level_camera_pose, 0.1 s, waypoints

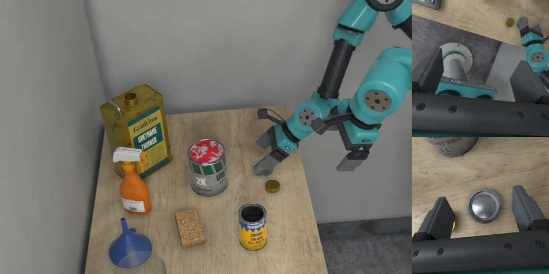R 78 1194 1317, -72 70 0, -1 0 100, 81. L 216 869 971, -34 92 21, -17 -28 94, 94. Camera 1259, -5 65 76, 100 8 0
R520798579428570500499500600081 L554717493466592521483472594094

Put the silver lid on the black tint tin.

R517807579428570500499500600081
